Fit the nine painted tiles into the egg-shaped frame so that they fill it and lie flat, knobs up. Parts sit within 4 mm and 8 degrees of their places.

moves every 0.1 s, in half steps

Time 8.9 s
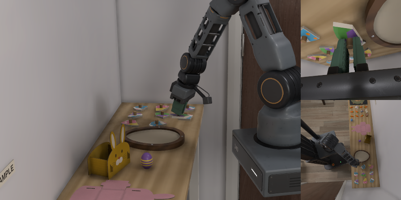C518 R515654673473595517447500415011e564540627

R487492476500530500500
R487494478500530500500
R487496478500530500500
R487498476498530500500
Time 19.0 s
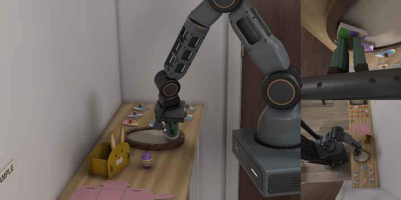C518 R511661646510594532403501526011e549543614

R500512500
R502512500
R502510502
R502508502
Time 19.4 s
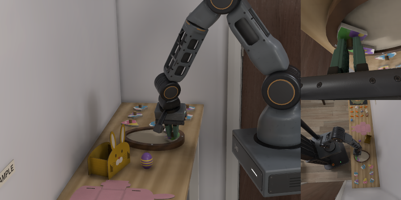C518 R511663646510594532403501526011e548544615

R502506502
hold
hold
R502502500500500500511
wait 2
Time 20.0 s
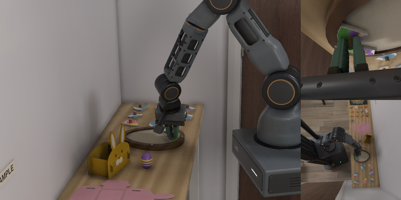C518 R511664646509594532403501525011e547544615

hold
hold
hold
hold
hold
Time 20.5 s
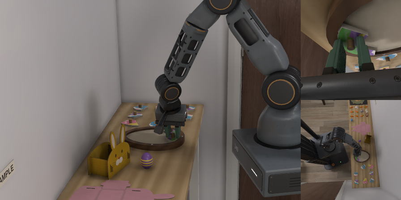C518 R511664646509594532403501526022e547545615

R500484500500500500508
R502468508
R509452541
R515448579
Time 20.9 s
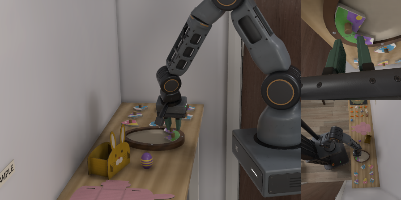C518 R512657652509594532403501525027e552542615

R522456610
R527470623
R528484629
R529492633502498500500
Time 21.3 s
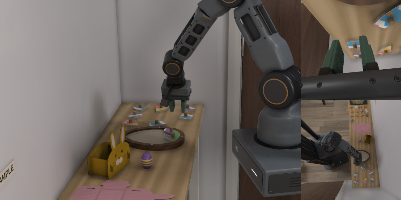C518 R518651677509595531403501526030e557542624

R529498633
R531502633
R529508633
R528516631
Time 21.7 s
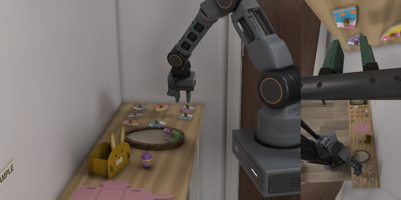C518 R524652704509594532403501525030e558547637

R527526623
R526532609
R516534574
R506532540
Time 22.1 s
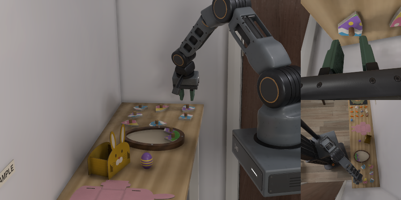C518 R528658724509594531403501525030e558558650

R501520514
hold
hold
hold
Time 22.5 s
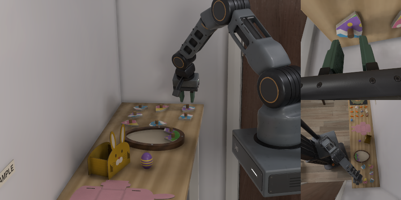C518 R528660725509594532403501525030e558560652

hold
hold
R501514504
R502526508502498500500
R504532509
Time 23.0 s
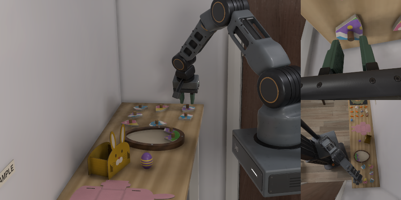C518 R528662725509594532403501524030e557561653

R502528508500498500470
R501520506500500500500
R501512504
hold
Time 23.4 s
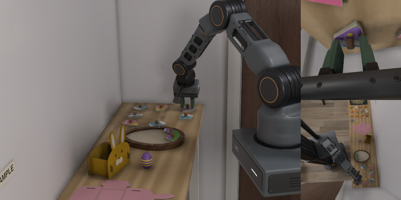C518 R529667727509594533403501524030e556564655

hold
hold
hold
hold
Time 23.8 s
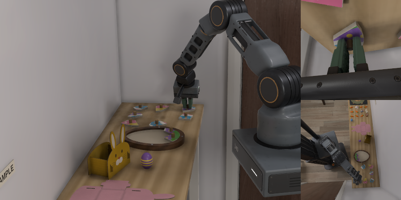C518 R529667727509594533403501524011e556564656

hold
R500484498500498500500
R496468491500494500500
R486452462500476500500
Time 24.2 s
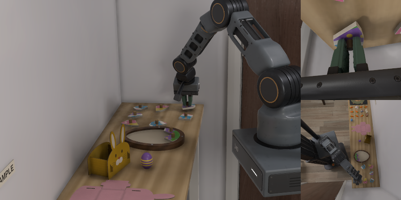C518 R528663725508594533402501520011e557562654

R475448430500456500500
R465452405500438500500
R460462392500430498500
R459474384498426498500
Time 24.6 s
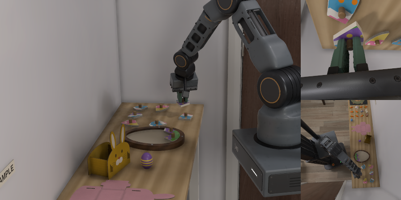C518 R521654705493594534403501476011e560549641

R458480380498426500500
R459488386498428500500
R462492390500430500500
R463496395498434500500
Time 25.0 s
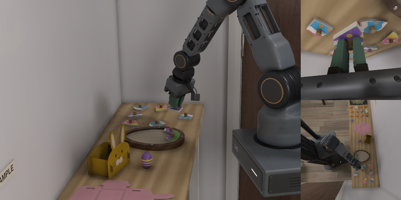C518 R513651682477594525427501431011e562542629

R466498397498436500500
R464502397498436500500
R463504395498434500500
R464510389498432500500
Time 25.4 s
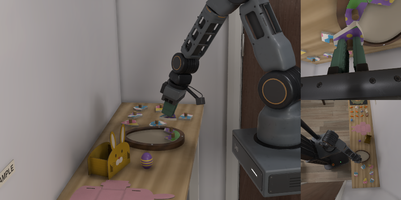C518 R506652660469594512465500406011e563539622

R463516385498430500500
R466528389498432500500
R469538404498442500500
R481538441498462500500
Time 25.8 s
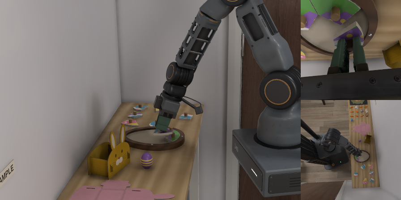C518 R499658639467594497509500400011e558540618

R492532473498482500500
R499518494
hold
hold
R498502500
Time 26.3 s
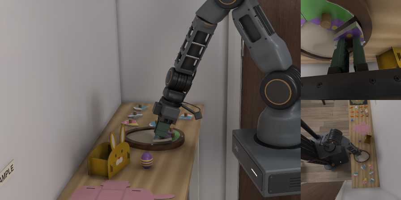C518 R499661638467594495513499401011e554542619

R498506502
R500510502
R502512502
R502512500
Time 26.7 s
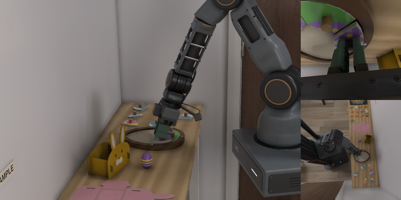C518 R499663638467594494513499401011e553543620

R502510498
R503508497
hold
R502502500
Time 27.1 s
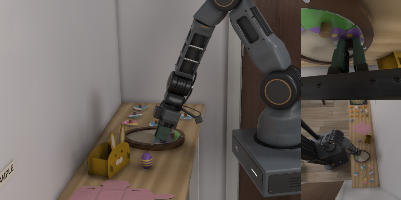C518 R499664638466594495513499401011e552543621

hold
hold
R500502500500502500511
hold
hold
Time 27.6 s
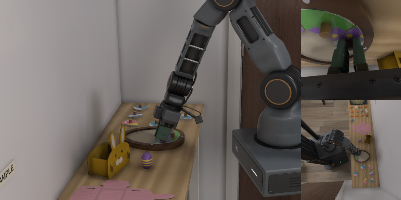C518 R500664638466594495512499401014e552543621

hold
hold
hold
R500486502
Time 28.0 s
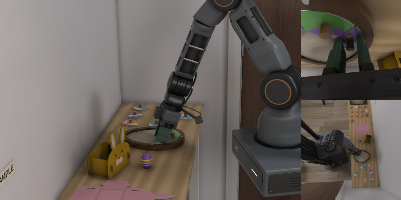C518 R500664638467594495512499401022e552543621

R502472508500500500508
R496456538
R487448570
R477454601
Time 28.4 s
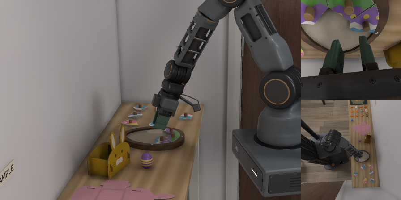C518 R498655648466594495512499401030e557541621

R470466615
R465482622
R463490624500502502500
R461496623
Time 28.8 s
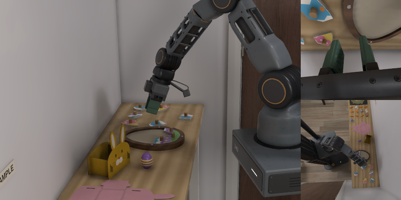C518 R491651673466594495511499401030e554547632

R459500623
R459508621
R458516619
R459524613500502502500
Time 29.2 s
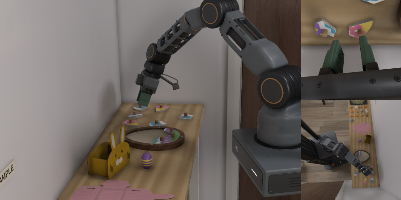C518 R482653699466594495511498401030e548560645

R462532598
R471534564
R482532530
R491518508
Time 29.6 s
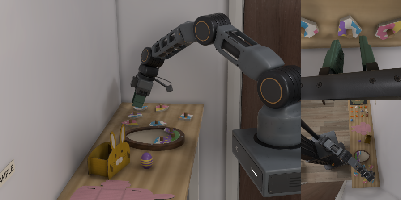C518 R477660711466594495511498401030e543576654

R496508501
hold
hold
hold
hold
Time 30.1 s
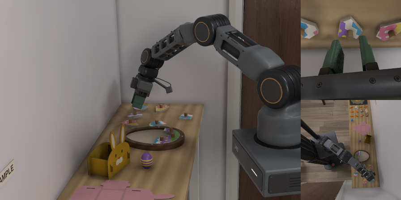C518 R477660711465594495511499401030e543576655

R494512499
R489524498502500500500
R487530499
R489526498500500502470
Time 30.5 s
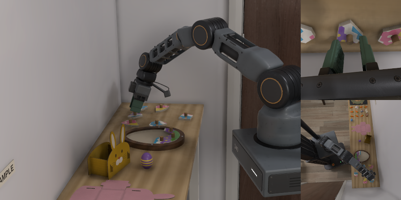C518 R475665710465594496511500401030e542579655

R494520499
R496510501
R498504500
hold
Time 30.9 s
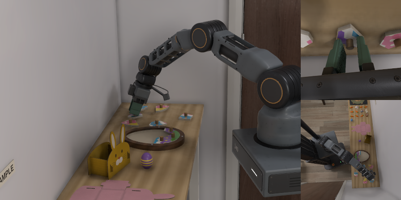C518 R474667710465593496511499401018e541582656

hold
hold
hold
hold
R502484498500502500500
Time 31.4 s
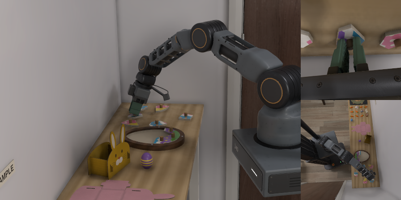C518 R474667710465593496511499401011e541582656

R505466493500508500500
R515448472500532500500
R524444450500556498500
R529450434500568498500
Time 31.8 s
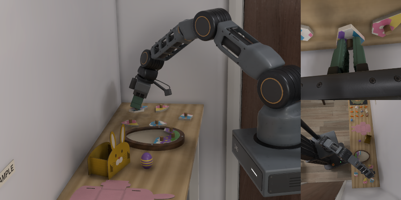C518 R477658705465594504489500401011e544568649

R531466434500570500500
R530478438500564500500
R527484445500558500500
R524490450498554500500
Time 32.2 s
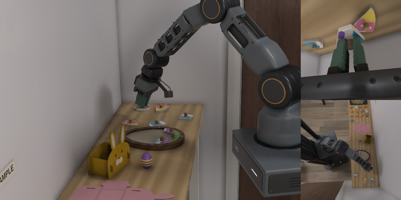C518 R483652692470593520446501416011e548554637

R523492454498550500500
R523494456498548500500
R523496456500548500500
R523498454500550500500
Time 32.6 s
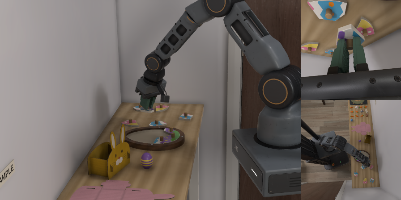C518 R488651683479593529420500440011e549549630

R524498452500552498500
R527500447498556498500
R529502443498560500500
R533508436500568500500
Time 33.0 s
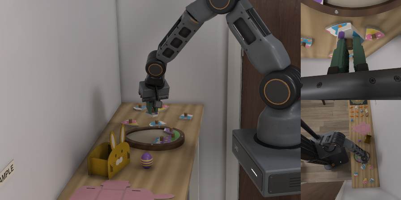C518 R494651672492594534403501475011e550545623

R536514429500574500500
R537524425500576500500
R536534429500570500500
R524540452500548498500
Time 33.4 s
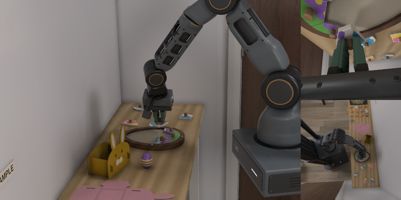C518 R501655657510593535403501526011e547545618

R511536477500524500500
R503522495498508500500
hold
hold
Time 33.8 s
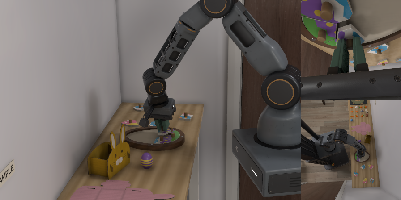C518 R503660654514593533407501536011e544547618

hold
R498502500
R498506500
R498510500
R500512500
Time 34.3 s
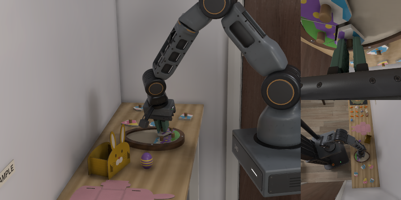C518 R503662654514593533407501536011e543548618

R502512498
R502510498
R502506498
R502504500
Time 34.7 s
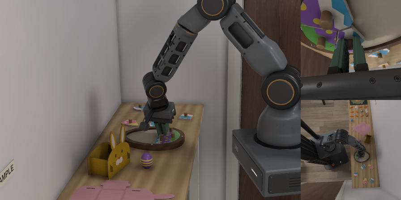C518 R503664654514593533407501536011e542549619

hold
R502502500
hold
hold
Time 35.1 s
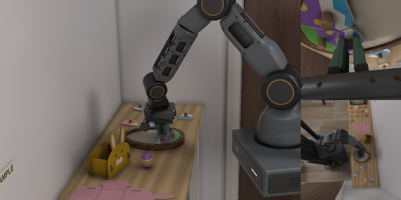C518 R503664654514593533407501536011e542549619

R500502500500500500511
hold
hold
hold
hold
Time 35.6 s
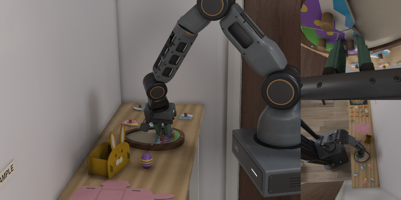C518 R503664654514593533407501536022e542549619

hold
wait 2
R498484498500500500508
R497466503
R489444525
